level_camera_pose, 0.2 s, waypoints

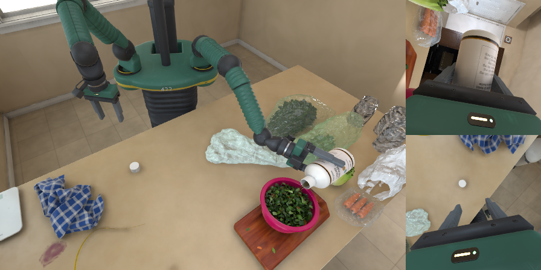R -353 599 620, -1 100 0, -98 -1 17, 68. L 443 646 405, 82 2 -58, 4 -100 2, 84. Base. Camera 875, 0 75 66, 100 0 0
R412650405499600500402499517068 L611662351582502442504400502084 B500500500

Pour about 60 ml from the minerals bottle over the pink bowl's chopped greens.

L611663352581505442510401506074
